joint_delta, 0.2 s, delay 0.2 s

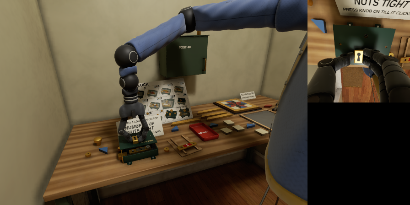R joints 96 14 -112 107 -69 -1 -58, 654 56 100, 1 0 -100, -51 -86 0, 20, tips 0 -22 176, 15 20 178, -15 20 178. Torso joints 723. Base. Camera 160 427 484, 66 -68 -34, -73 -68 -5

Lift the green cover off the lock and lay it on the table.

R514428524428481545506485t500528487i500479491m500478491 T501 B500500500
